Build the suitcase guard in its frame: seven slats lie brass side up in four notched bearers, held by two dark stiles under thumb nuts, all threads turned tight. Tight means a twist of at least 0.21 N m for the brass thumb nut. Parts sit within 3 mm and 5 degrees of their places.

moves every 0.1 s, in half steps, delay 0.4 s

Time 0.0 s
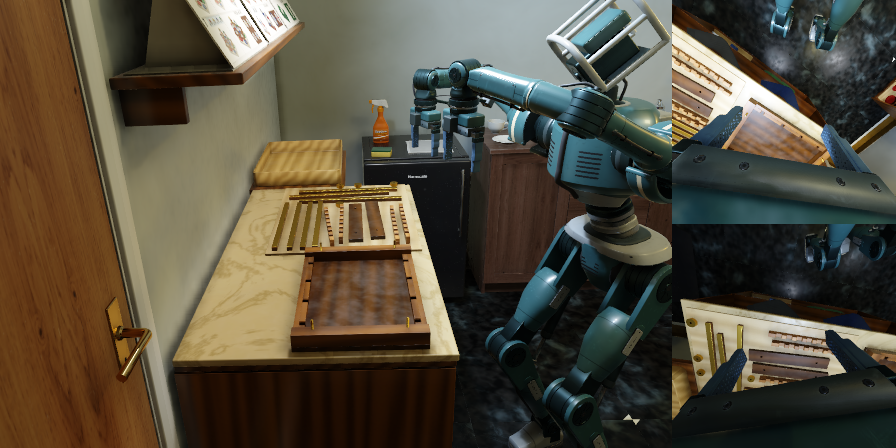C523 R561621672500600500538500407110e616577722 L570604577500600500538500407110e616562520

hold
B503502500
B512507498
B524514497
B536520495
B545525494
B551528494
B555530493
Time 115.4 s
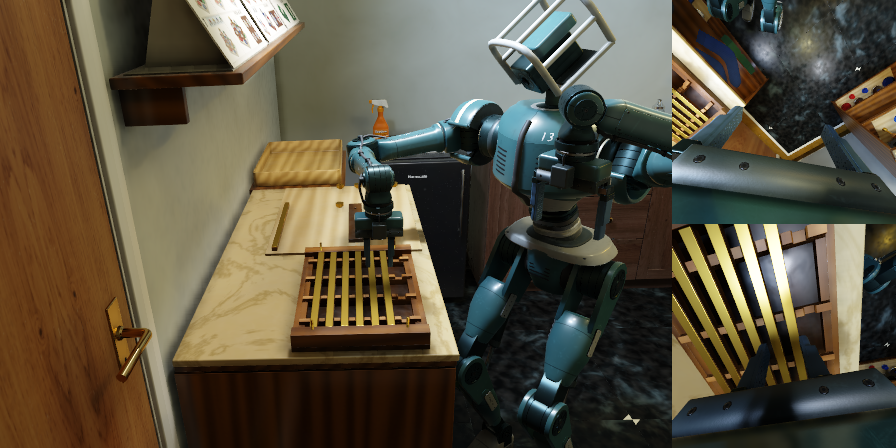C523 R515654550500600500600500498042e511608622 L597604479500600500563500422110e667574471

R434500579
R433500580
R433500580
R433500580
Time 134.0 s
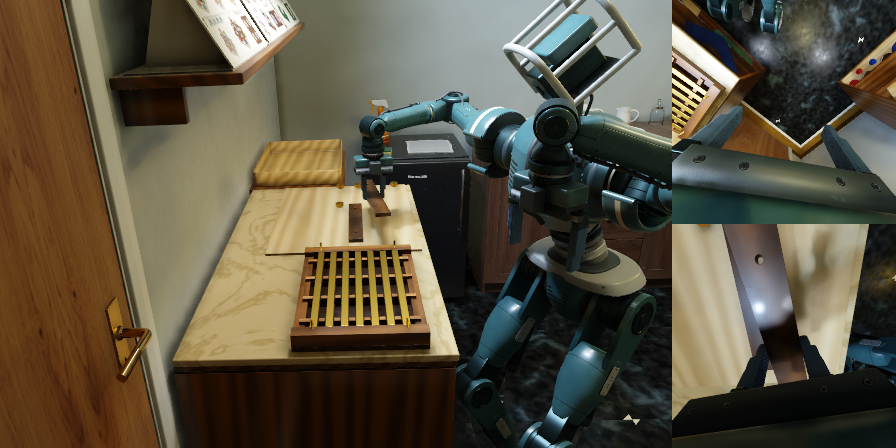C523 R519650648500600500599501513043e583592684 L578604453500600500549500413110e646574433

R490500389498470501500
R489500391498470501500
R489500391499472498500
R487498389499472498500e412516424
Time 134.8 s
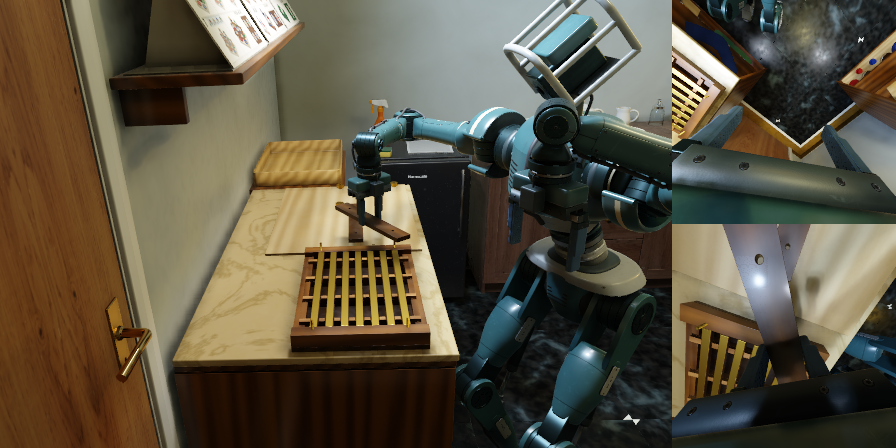C523 R514649598500600500583500557043e544601666 L578604453500600500548500413110e646574434

R489500391498472501500
R490500392498470501500
R490498392498470501500
R489498391498470501500e478496397
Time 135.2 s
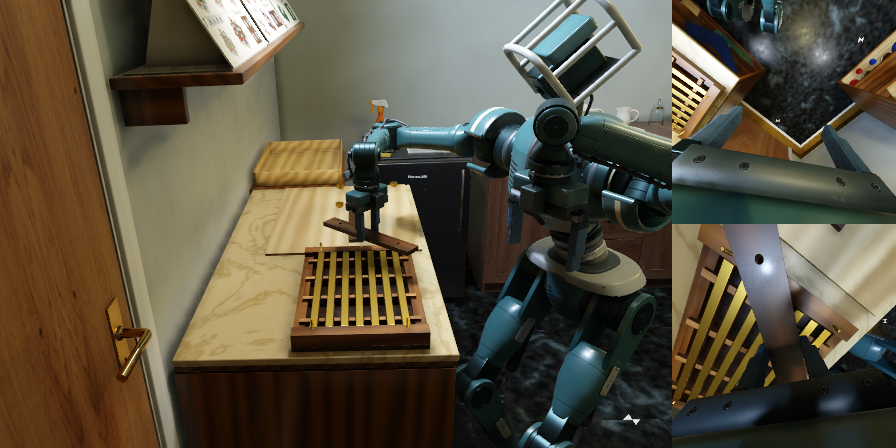C523 R511649575501600500568500573043e528604647 L578604453500600500548500413110e646574434

R489500391498472501500e485490393
R489500391498472501500
R489500391498470501500
R489498391498470501500
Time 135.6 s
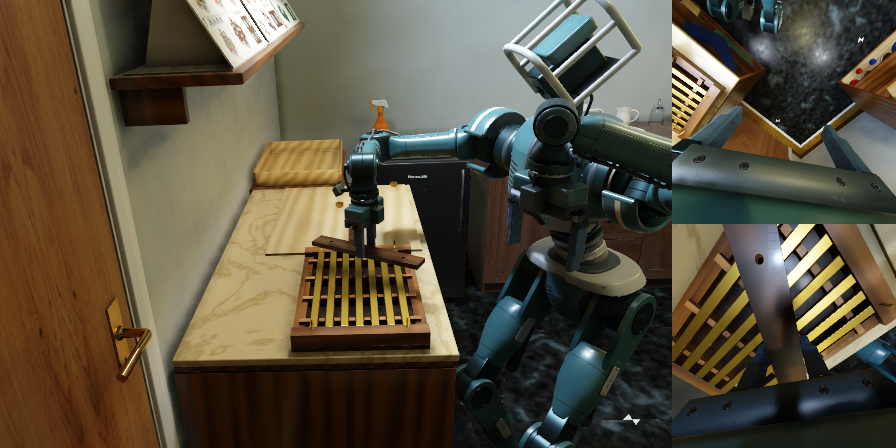C523 R509649551501600500550500586043e519605624 L578604453500600500548500413110e646574434

R487500392499470503500
R487500392499472503500
R487502396498472501500
R487508406498474501500
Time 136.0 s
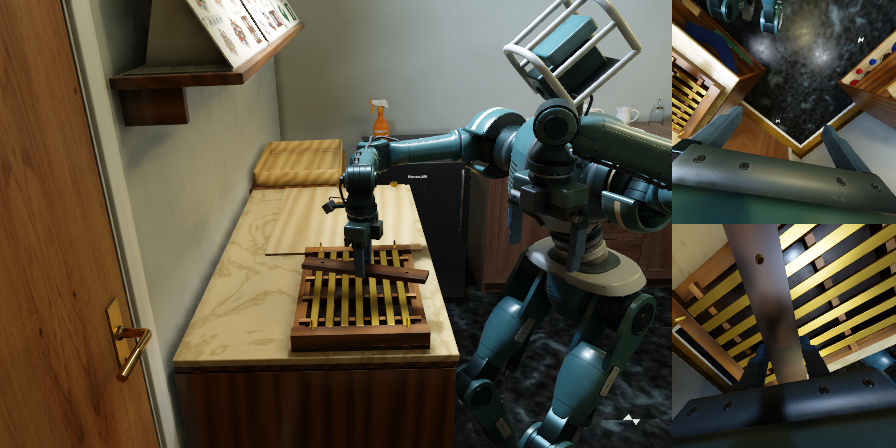C523 R506649528501600499530500595043e518604601 L578604453500600500548500413110e646575434

R491522442498484501500
R495532477
R496526498
R498512501
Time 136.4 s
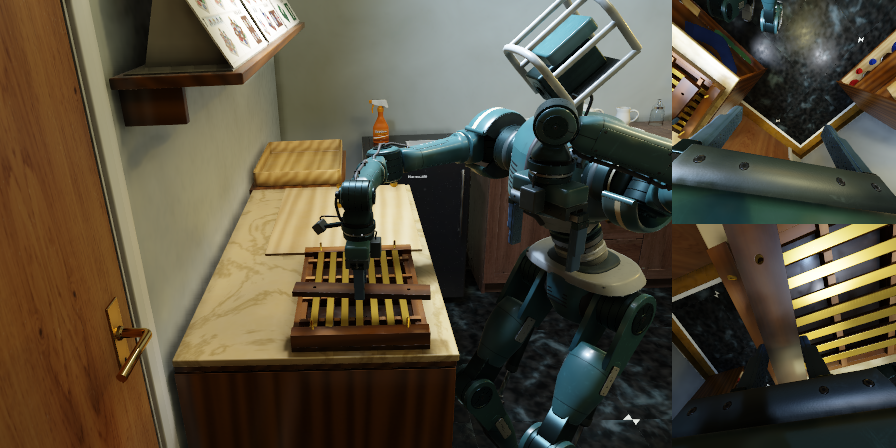C523 R504649504501600500509500600043e524602576 L578604453500600500548500413110e646574434

hold
R498500501
hold
hold
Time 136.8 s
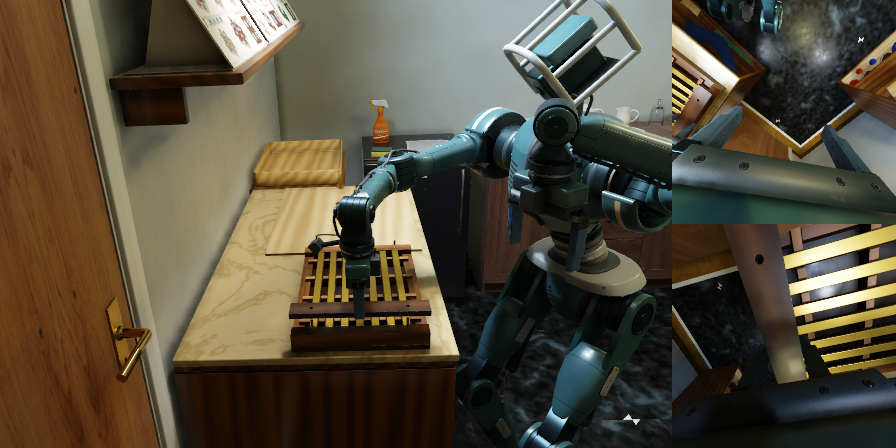C523 R503654496501600499502501600043e529604566 L577604453500600500548500413110e646575434

R500510500
R500518500501500502500
R500520500
R500514500
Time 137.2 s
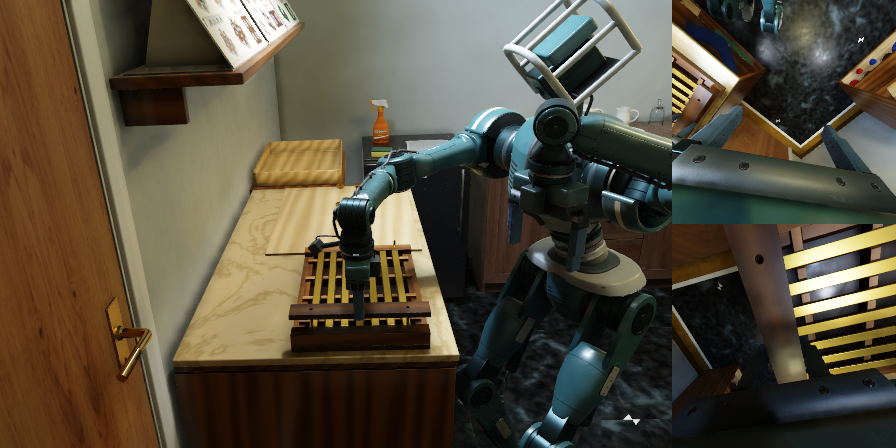C523 R503655496501600499502501600043e529604567 L578604453500600500548500413110e646575434

R500514500
R500518500
R500520500
R500520500
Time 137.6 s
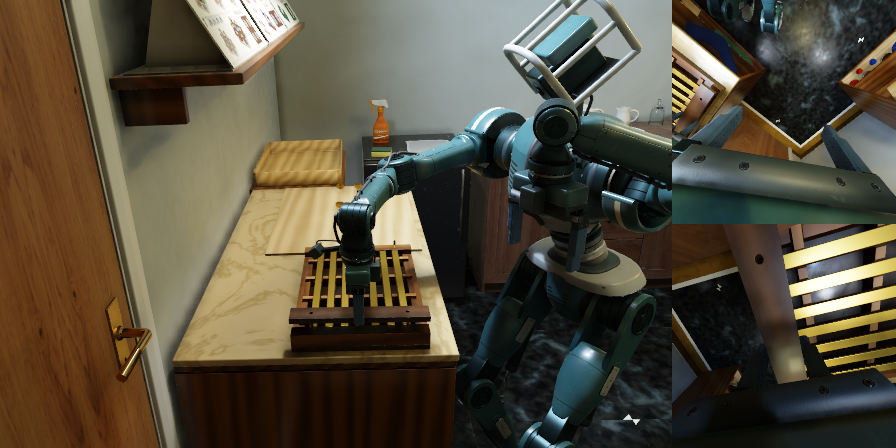C523 R503658496500600500502500600043e529605566 L578604453500600500548500413110e646575434

R502516499
R502512499
hold
hold
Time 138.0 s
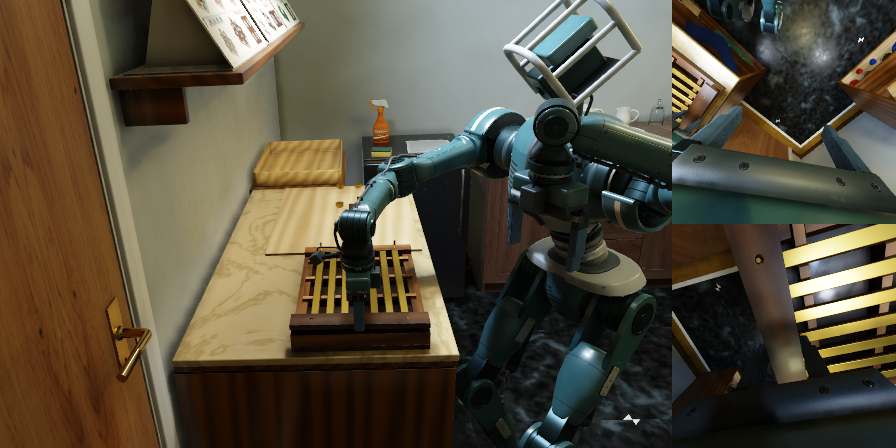C523 R502661496500600500502500600043e530607566 L578604453500600500549500413110e646575434

R500504500500500500511
hold
hold
hold
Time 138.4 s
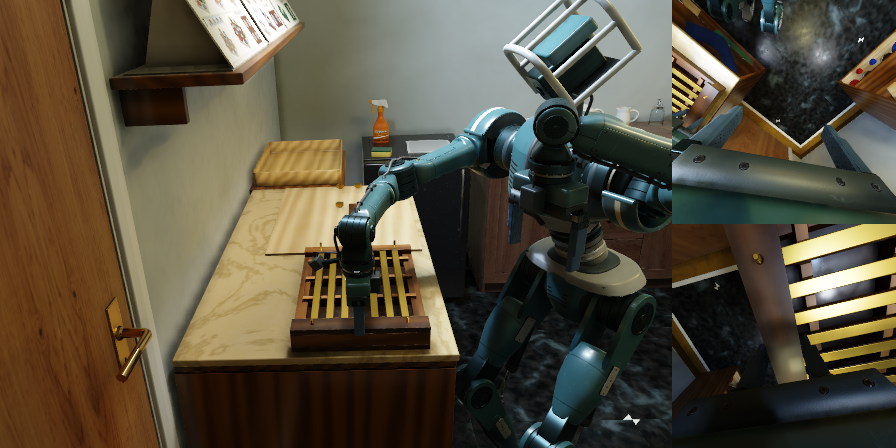C523 R503664496501600500502500600043e530609566 L578604453500600500548500413110e646574434

R498494501
R498470501e496478501
R499440503500500500516e493464507
R501424523500506500500e478460529
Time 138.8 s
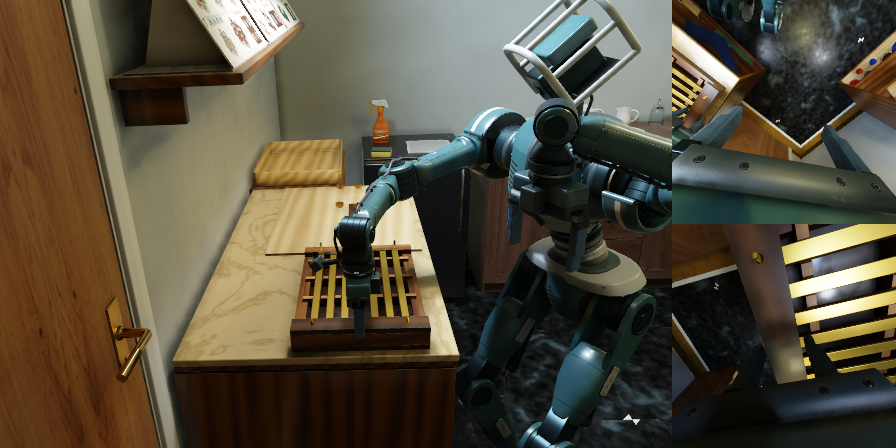C523 R503664496501600500502500600054e530609566 L578604453500600500548500413110e646575434

R501424549500514500500e465470561
R499450579500522500500e457486588
R499480598500528500500
R502498609500532500500
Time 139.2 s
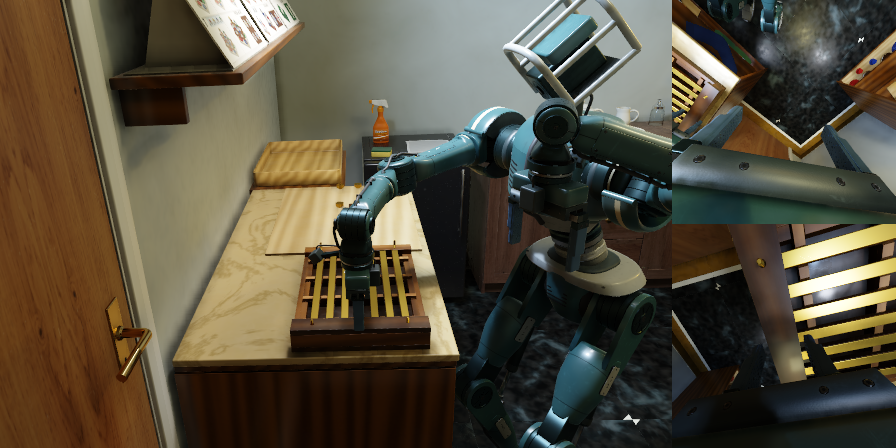C523 R503658497501600500502500600059e529605567 L578604453500600500548500413110e646574433

R501500612499532498500
R501502612501532497500
R501502612502532499500
R501502612502530499500e503502610
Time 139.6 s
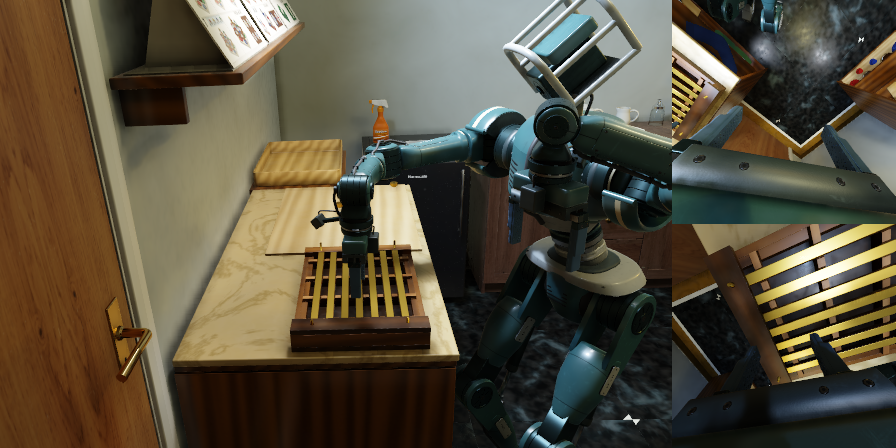C523 R503647512500600499517501599070e521601584 L578604453500600500548500413110e646574433

R501502612501530497500e509496606
R501502612501532497500
R500500610502532499500
R501500612502532499500
